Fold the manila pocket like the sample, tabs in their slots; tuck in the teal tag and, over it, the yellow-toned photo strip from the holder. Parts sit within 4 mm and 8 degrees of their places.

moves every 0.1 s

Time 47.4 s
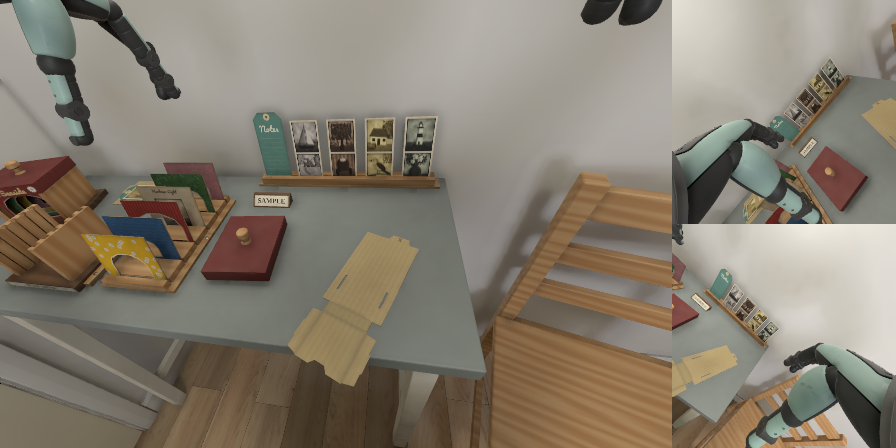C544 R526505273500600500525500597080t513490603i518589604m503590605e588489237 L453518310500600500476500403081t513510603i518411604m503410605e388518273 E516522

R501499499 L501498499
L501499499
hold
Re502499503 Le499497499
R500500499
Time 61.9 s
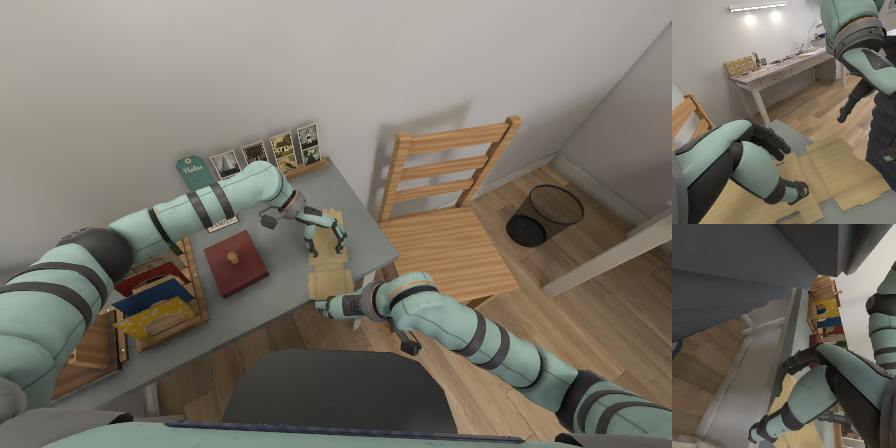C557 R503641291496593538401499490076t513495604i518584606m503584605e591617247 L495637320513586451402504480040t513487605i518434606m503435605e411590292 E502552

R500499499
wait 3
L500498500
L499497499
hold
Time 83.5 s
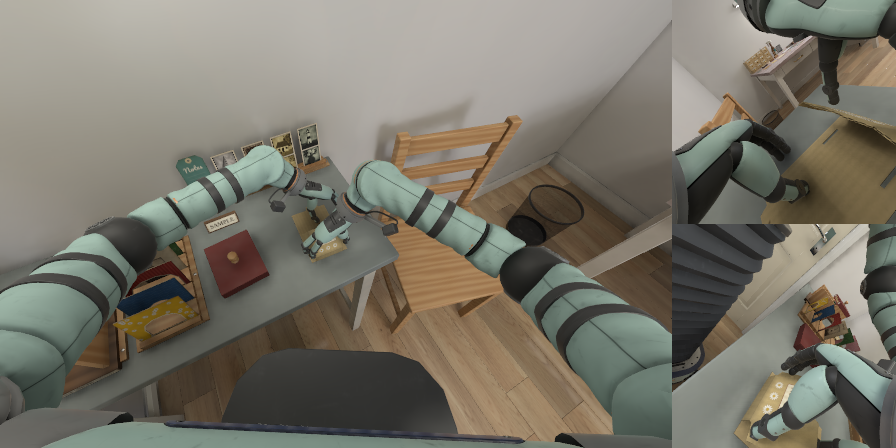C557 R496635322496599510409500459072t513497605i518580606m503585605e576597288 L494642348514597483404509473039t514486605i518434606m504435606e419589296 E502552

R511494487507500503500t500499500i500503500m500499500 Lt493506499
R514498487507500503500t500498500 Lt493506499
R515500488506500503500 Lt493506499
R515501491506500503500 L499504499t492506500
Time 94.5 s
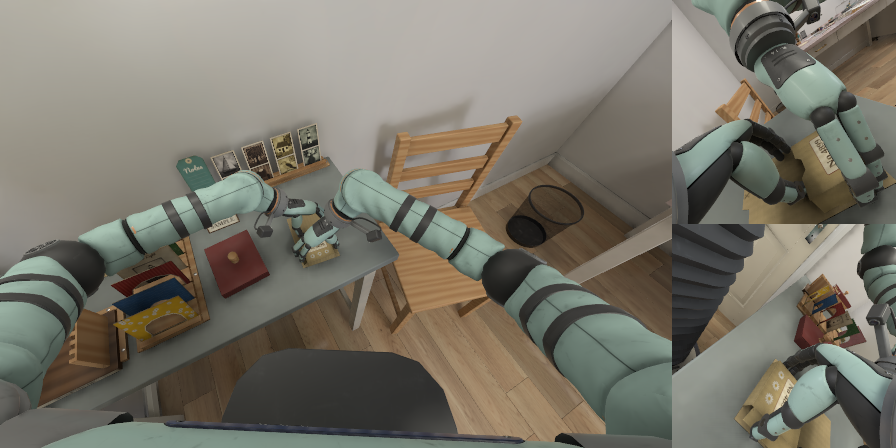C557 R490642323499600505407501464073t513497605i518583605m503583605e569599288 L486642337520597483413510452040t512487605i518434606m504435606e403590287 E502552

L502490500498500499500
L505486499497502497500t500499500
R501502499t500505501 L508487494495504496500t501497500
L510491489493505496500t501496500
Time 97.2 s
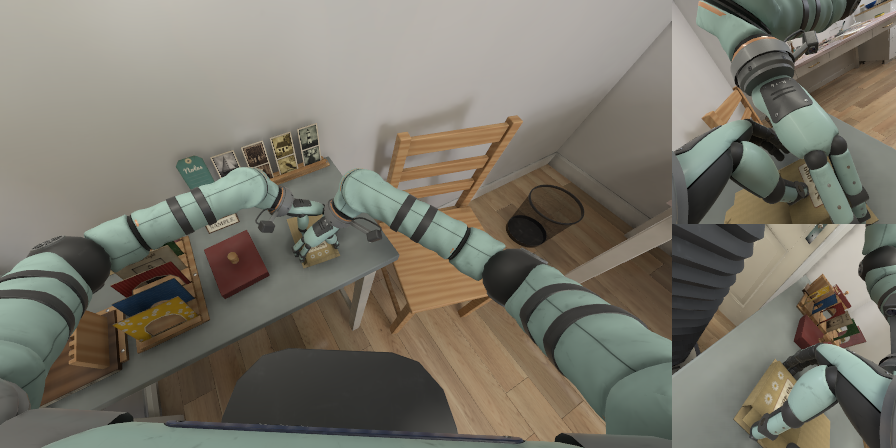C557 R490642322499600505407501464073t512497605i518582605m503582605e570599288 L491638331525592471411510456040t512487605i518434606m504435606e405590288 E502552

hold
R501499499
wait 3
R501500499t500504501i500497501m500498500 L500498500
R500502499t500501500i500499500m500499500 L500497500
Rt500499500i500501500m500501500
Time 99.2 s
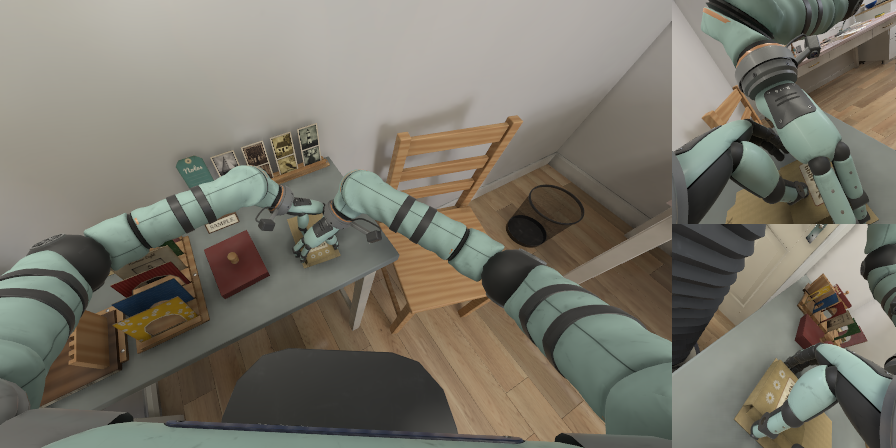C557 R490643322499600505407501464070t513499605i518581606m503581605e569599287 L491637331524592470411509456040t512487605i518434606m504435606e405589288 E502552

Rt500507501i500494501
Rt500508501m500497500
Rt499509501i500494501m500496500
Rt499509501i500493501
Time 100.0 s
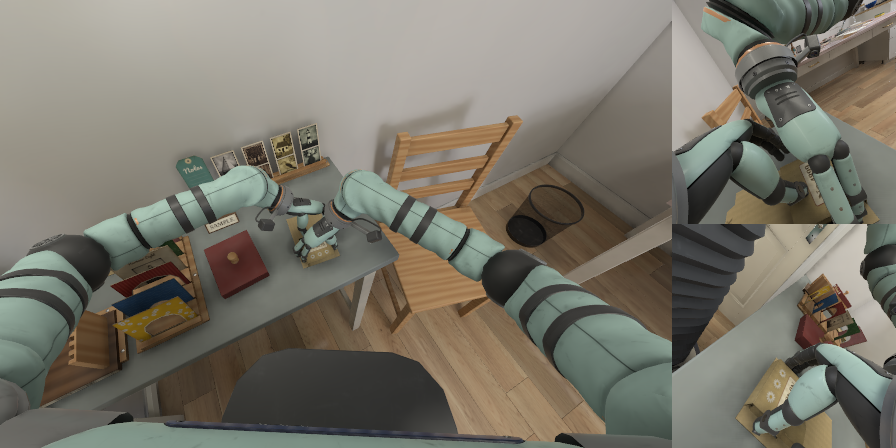C557 R490643322499600505407501464064t512502606i518578606m503578606e569599287 L491637331524592470411509456040t513487604i518434606m504435606e405589288 E502552

Rm500497500
hold
Rt500509500i500492500m500496500
Lt500500501
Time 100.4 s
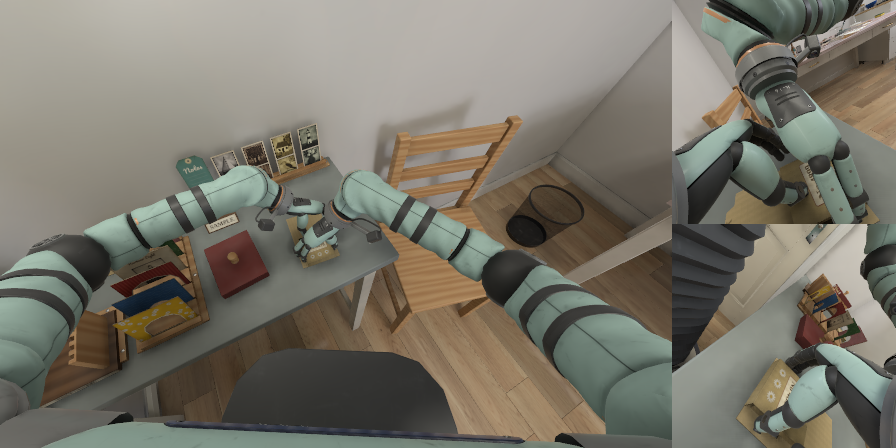C557 R490643322499600505407501464061t512503605i518577606m503577605e569599288 L491637331524592470411509456040t513487604i518434606m504435606e405589288 E502552

Rt500510500m500495500
hold
Rt501511500i499492500
hold
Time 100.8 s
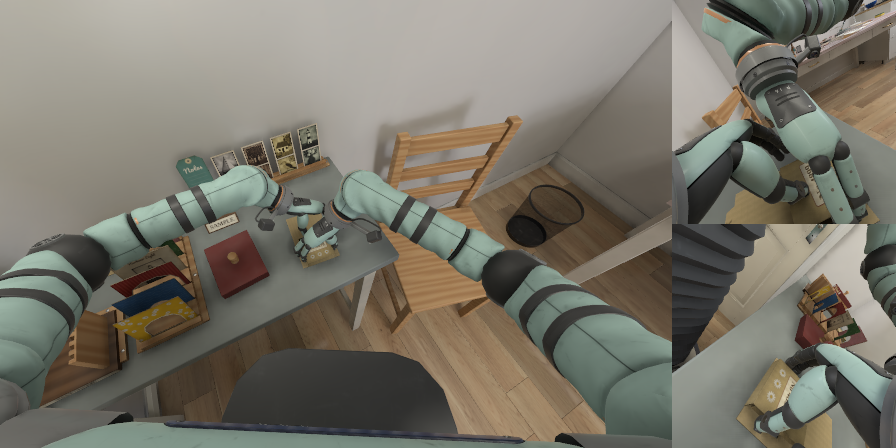C557 R490643322499600505407501464060t512504605i518576606m503576605e569599287 L491637331524592470411509456040t513487605i518434606m504435606e405589288 E502552

hold
hold
hold
R500498499500499500500
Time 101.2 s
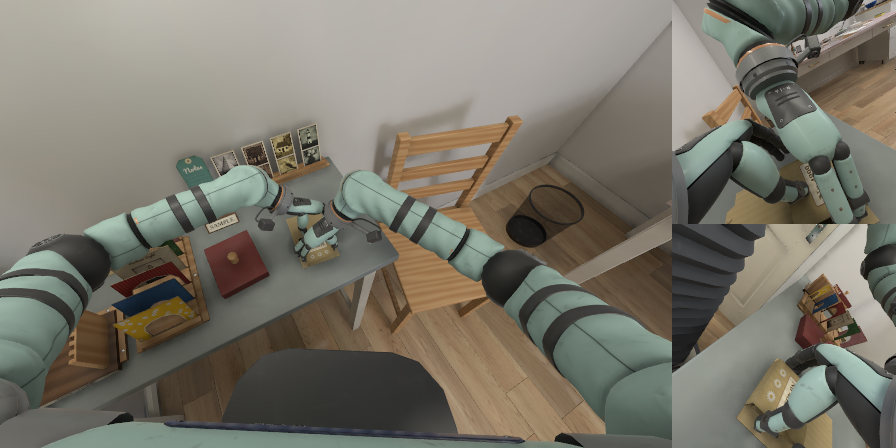C557 R490643322499600505407501464059t512504605i517576605m503575606e569599288 L491637331524592470411509456040t513487605i518434606m504435606e405589288 E502552

Rt500508500i500494501m500498500 L500499499501499500500
Rt500503500i500498500m500499500 Lt499500499
R501497499t500499500i500501500m500501500
Rt500499500i500501500m500502500
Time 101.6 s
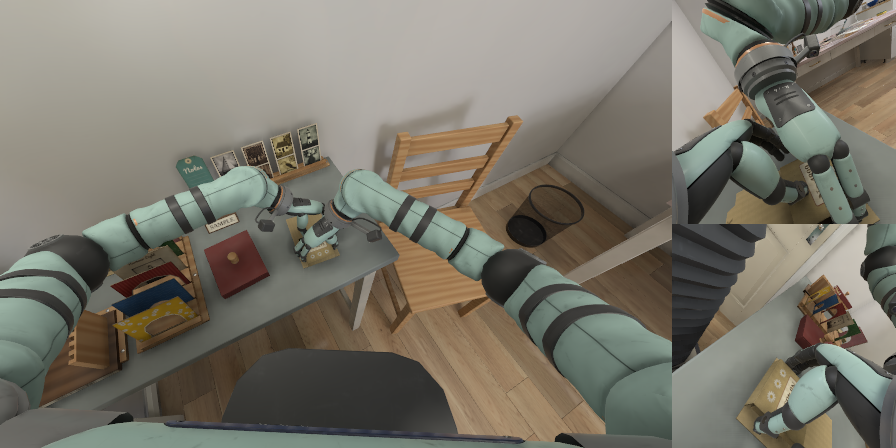C557 R490642322499600505407501463061t512503605i517577605m503575606e569599288 L491637331524592471411509455039t513487604i518434606m504435606e404589288 E502552

Rt500501500i500499500m500501500
Rt500501500i500499500m500501500 L501500499t499501500
Rt500499500i500501500m500503500
Ri500502500 Lt498501500
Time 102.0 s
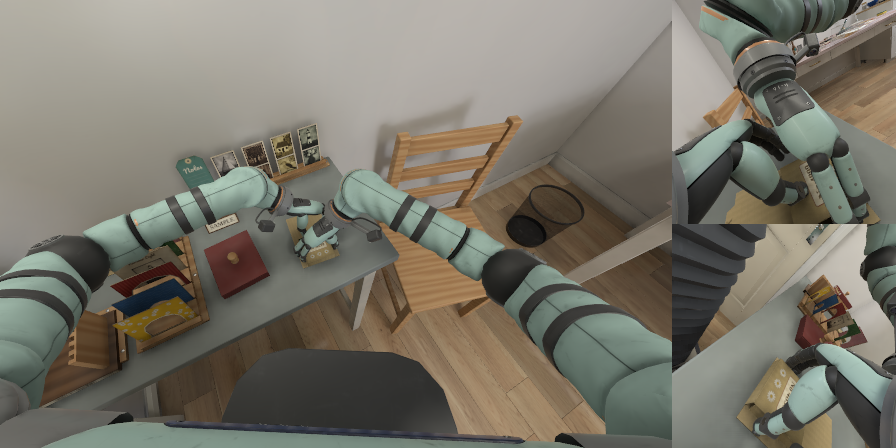C557 R490642322499600505407501463064t512501605i517579605m503576605e569599288 L491638331525592471411509455040t513487604i518434606m504435606e404589288 E502552

Rt500499501m500504500
hold
Rt500501500
Rm500502500 Lt500500501
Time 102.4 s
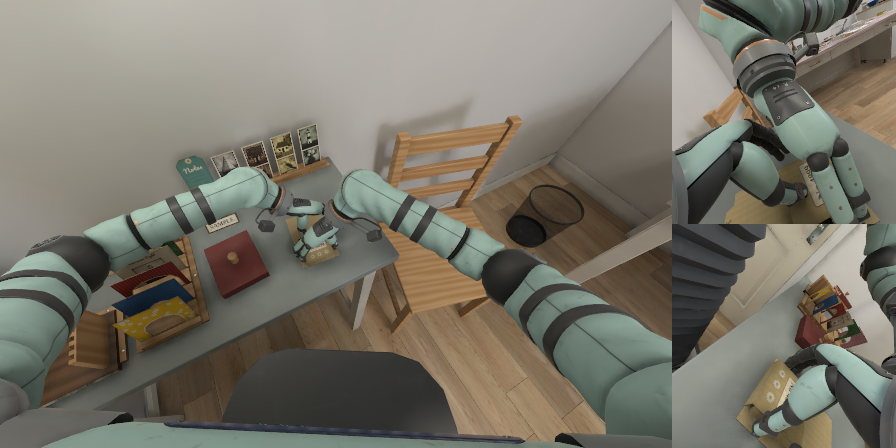C557 R490642322499600505407501463067t512500606i517580605m503580605e569599288 L491638331525592471411510455040t512488604i518434606m504435606e404589288 E502552

Rt501496499m500501500
Rt501499500i500496501m500498500 L500499499
Rt501505501i500494501m500497500 L500500499t501500500
Rt500500499i500501500m500501500 Lt501500500
Rt500498499m500502500 L501500499
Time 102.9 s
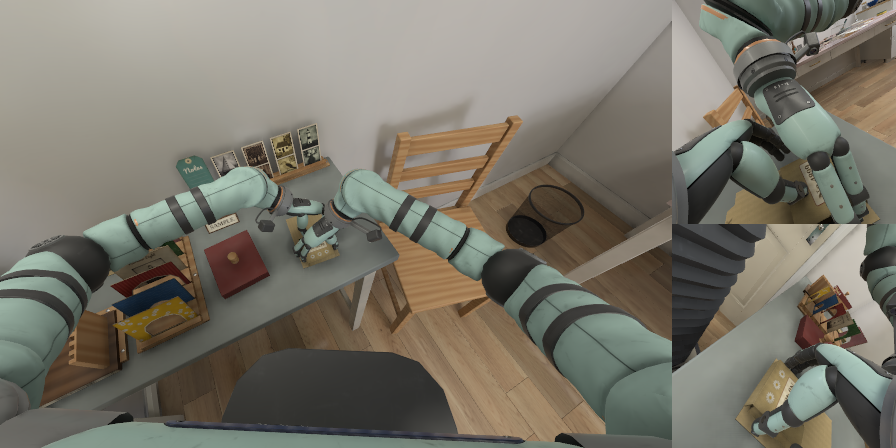C557 R490642322499600505407501463065t513500605i517578606m503579606e569599288 L491638332525592471411509455039t513487605i518434606m504435606e404589288 E502552

Ri500503500 L501500499
Ri500501500
hold
hold
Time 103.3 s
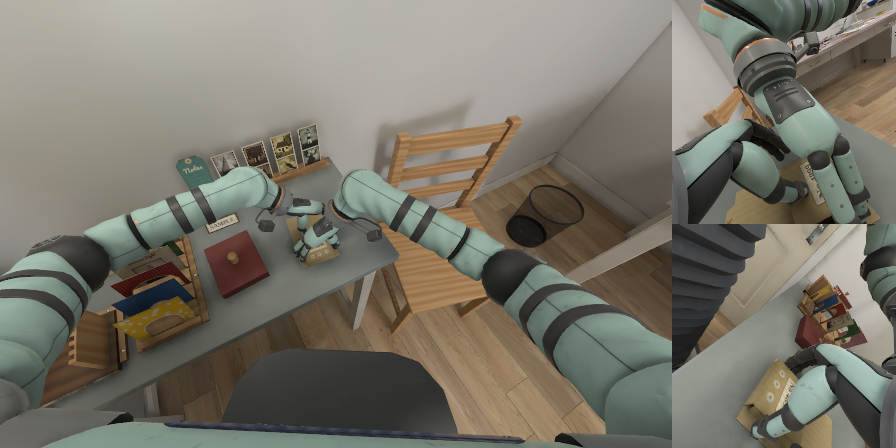C557 R490642322499600505407501463070t513498604i518581606m503581605e569599288 L491638332524592471411509455040t513487605i518434606m504435606e405589288 E502552

hold
hold
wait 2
R500498498501499500500 L501497498500500499500
R499498498 L500496499499500499500
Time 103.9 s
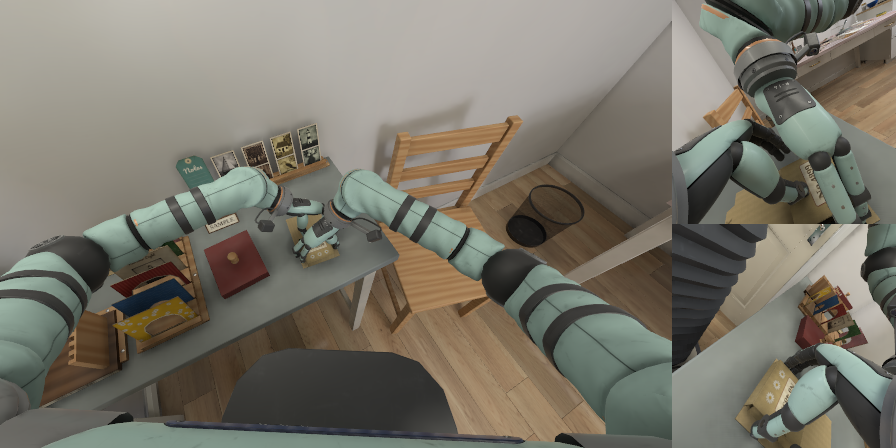C557 R490642322499600506407501462070t513498604i518581606m503581605e569599288 L491638331525592471411510455040t513487605i518434606m504435606e404589288 E502552

R500499498500500501500 L495497506495499496500
R500499499499500501500 L490499513491499493500
R500500499499500501500 L488503515489498491500
R501501499 L488506513488498490500
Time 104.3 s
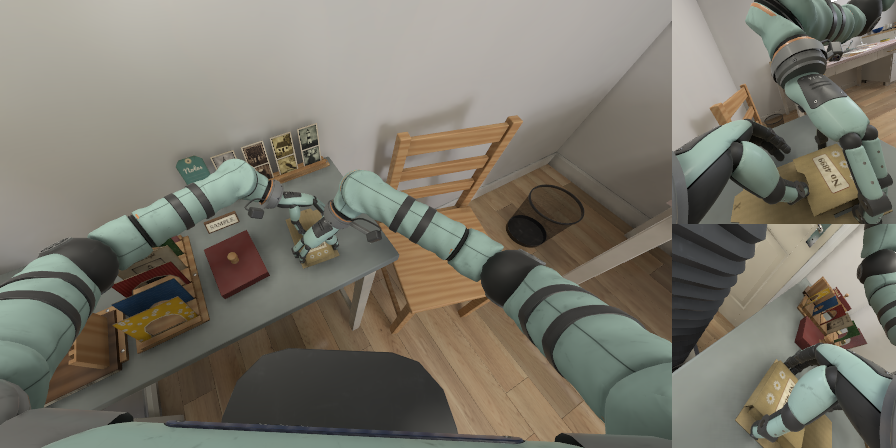C557 R490642322497600505407499462070t513498604i518581606m503581605e569599287 L487638336534585461413512452040t513487605i518434606m504435606e407591288 E502552

R501501499500500501500 L492509507488499490500
L497510501489499491500
R501500499 L500506499493500494500
hold
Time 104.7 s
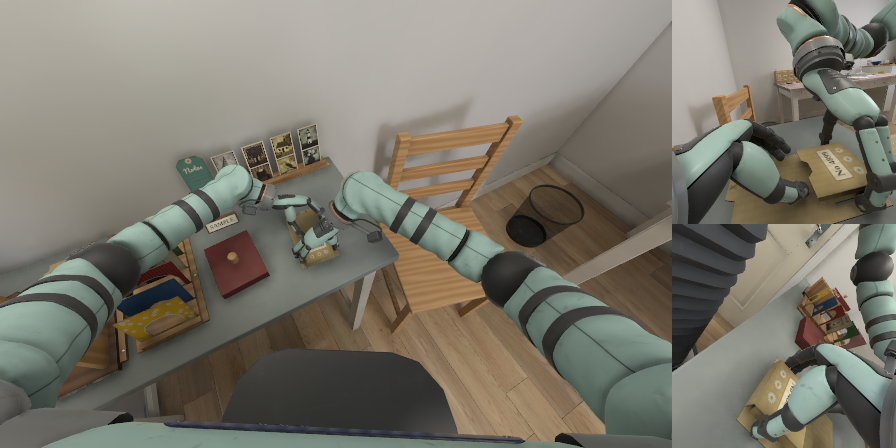C557 R490643322496600504407498462070t513498604i518581606m503581605e569599287 L485642338545572448415516449040t513487605i518434606m504435606e413595288 E502552

hold
Rm500499500 L500499499
hold
hold
R500500499 L501498497501499501500
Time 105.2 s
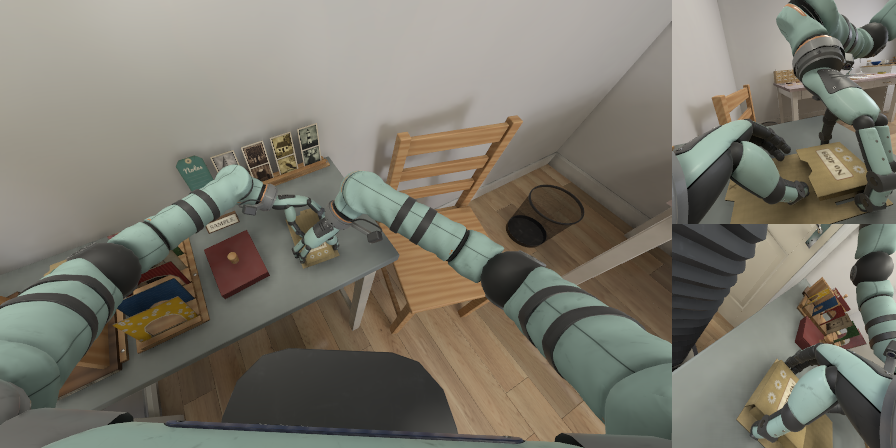C557 R490643322496600504407498462070t513498604i518581606m503581605e569599287 L485642338545573448415516449040t513487605i518434606m504435606e413595288 E502552

R500501499 L502498496501499502500
L502498496
Rt499501500 L501498497
L501497497
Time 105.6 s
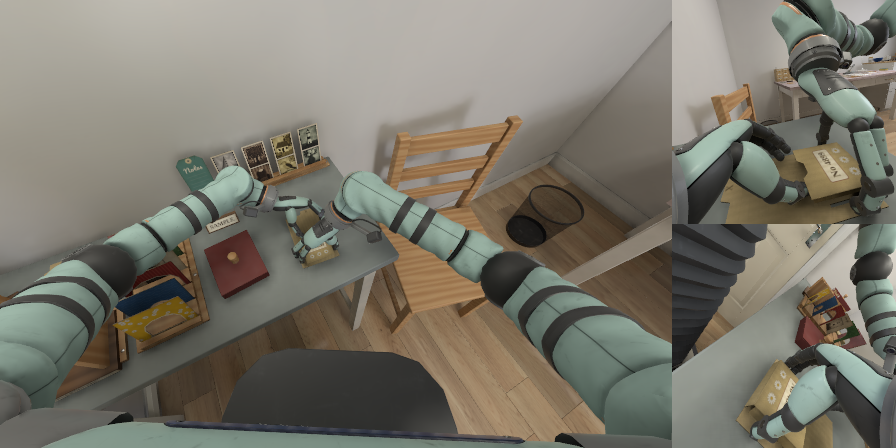C557 R489643322496600504407498462071t513497604i518581606m503580605e569599287 L486641336544574449415515449040t513487605i518434606m504435606e411595288 E502552

L501496498
R501501499500500500500 L501496499
Rt499502501 L500496499
Rm501500500 L500496499
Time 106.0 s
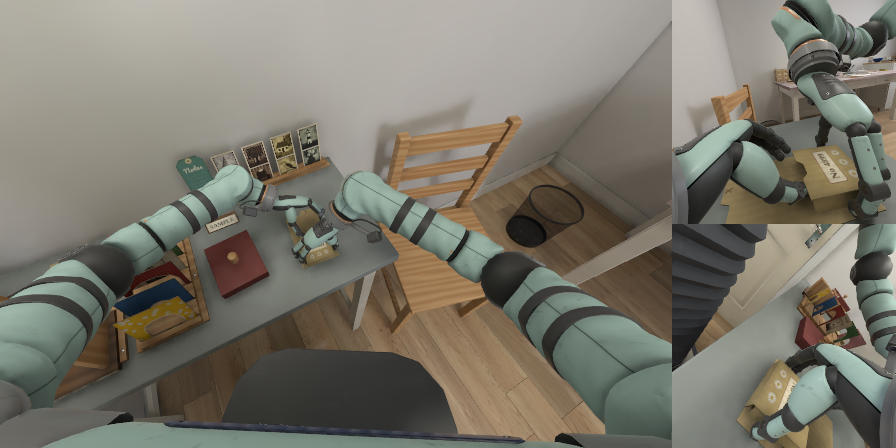C557 R489643322496600504407498462071t512497604i518581605m503581605e569599287 L486640336544574449415515449040t513487605i518434606m504435606e411595287 E502552

Rt500502501
L501497499
hold
Rt500502500
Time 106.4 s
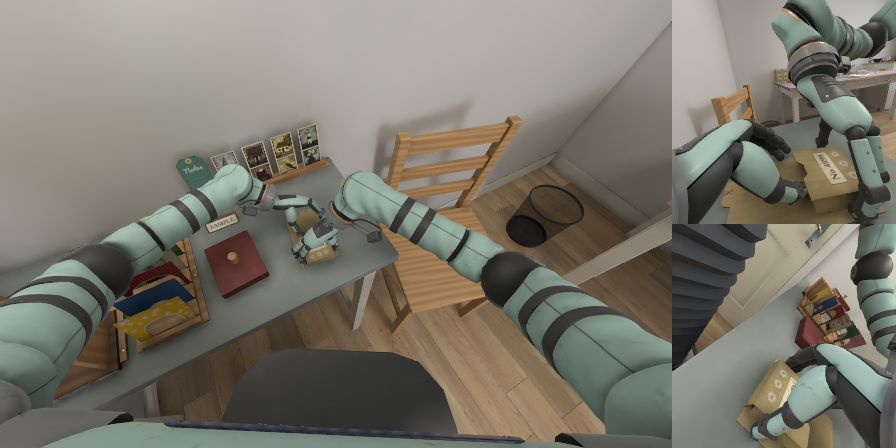C557 R490643322496600505407498462071t513498605i518581605m504581605e569599287 L486640336544574449415515449040t513487605i518434606m504435606e410595287 E502552

Ri500499500m500500501
hold
L500498501
L499496503
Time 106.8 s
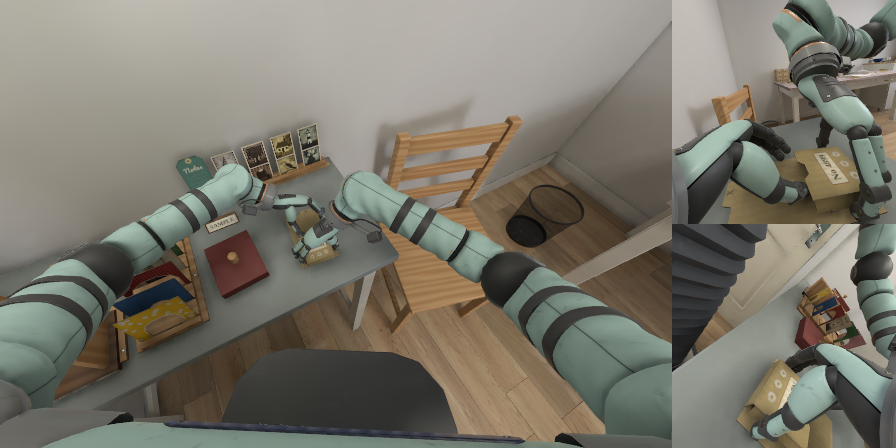C557 R490643322496600504407498462070t513498605i518580605m504581605e569599287 L486640337544574449416515449040t513487605i518434606m504435606e410594288 E502552

Rt500503500 L501490501505500503500
L505486497510501508500
L509488491512501510500
L511492486512502510500
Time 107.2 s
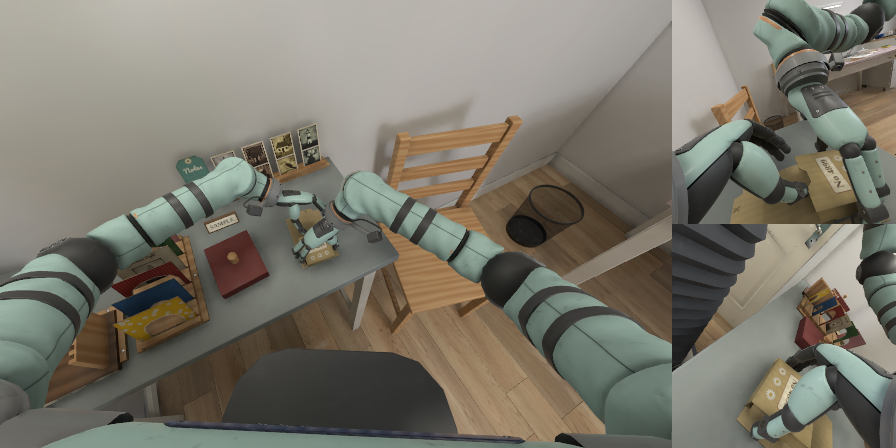C557 R490643322496600504407498462070t513498604i518580605m504581605e569599287 L487636336536583458414513451040t512487605i518434606m504435606e406591288 E502552

Rm499499500 L510498485512502510500
L508502488510501508500
R501500499 L505503492506501504500
R501499499 L502502497
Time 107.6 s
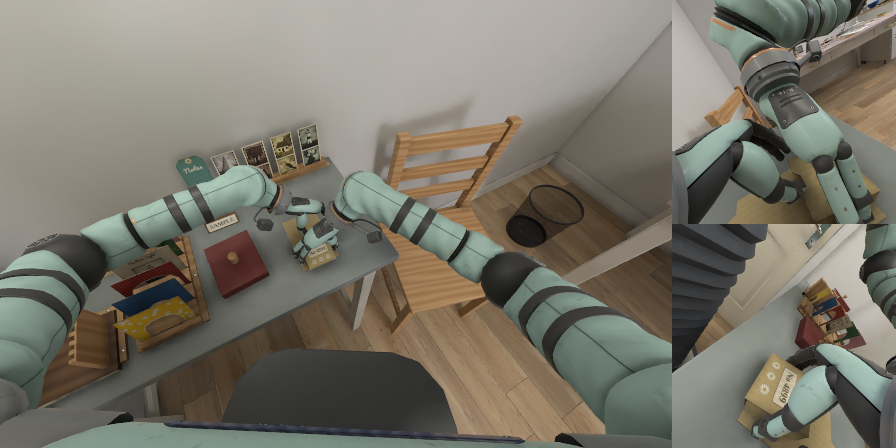C557 R490643322496600504407498462069t512499604i518581605m503581605e569599287 L490637331525592471411510455038t512486605i518434606m504435606e404588288 E502552

R500498499501500498500 Lt502502500
R500496499
L500499499
Rt500501500i500499500
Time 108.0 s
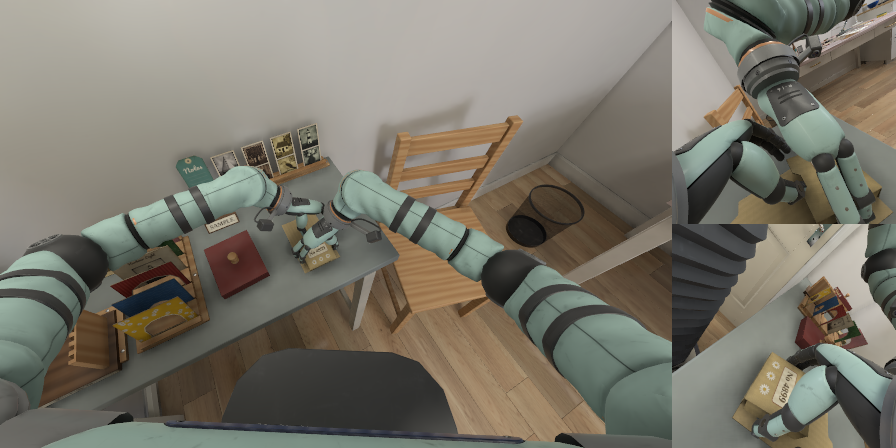C557 R490642322498600505407500462069t513499604i518581605m503580605e569599287 L490637331525592470411510455039t513487605i518434606m504435606e404589288 E502552

Rm501500500
Rt500502500i500497500m501498500
hold
R501498499i500497500 Lt500502500
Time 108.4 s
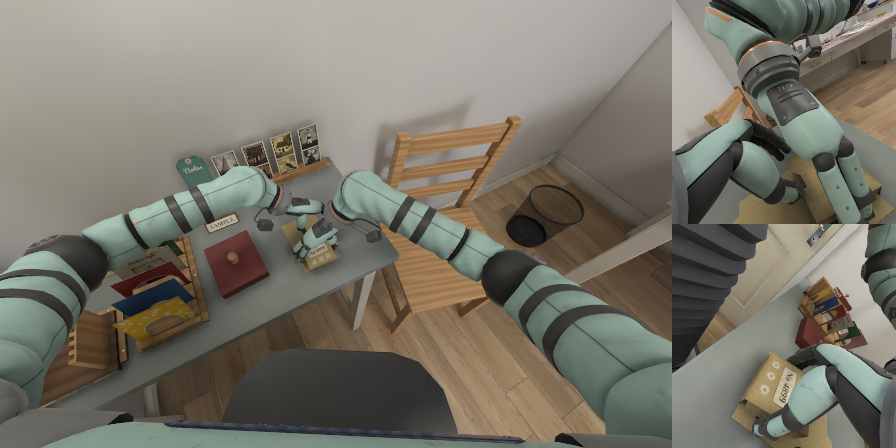C557 R490642322498600505407500462066t513500604i518579605m504579605e569599287 L490637332525592470411510455040t513487605i518434606m504435606e404589288 E502552

L501499498
Lt500502499
hold
hold
hold
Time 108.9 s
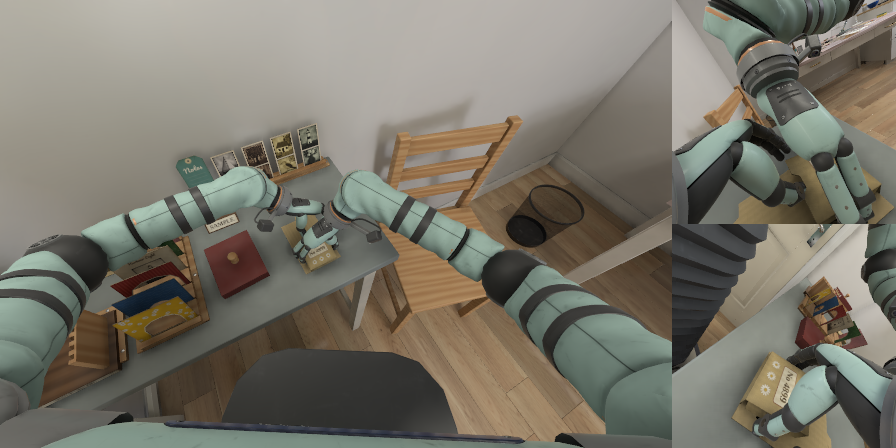C557 R490642322498600505407500462066t512500604i518579605m504579605e569599287 L490637331525592470411510455040t513487604i518434606m504435606e404589288 E502552

Rt501500501 L498499503500499500500
L497499508t500501501
Ri499499501 L496498511t500500501
L495497511501500500500t500499501
